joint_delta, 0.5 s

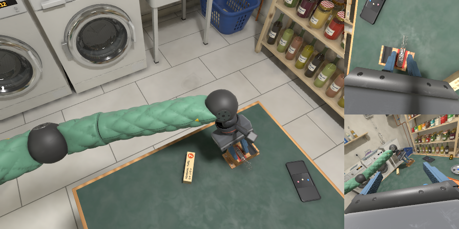R joints 51 76 -34 114 -62 32 -16, 766 -386 1057, 66 74 -17, 71 -68 -20, 110. L joints 74 7 -50 48 -112 81 -67, 1087 -24 801, 20 -42 -88, -96 8 -26, 30. Torso joints 460. Camera 729 -186 1521, 30 46 -83, 84 -55 0

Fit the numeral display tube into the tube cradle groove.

R500501500501500500501500 L508523503538511526518501
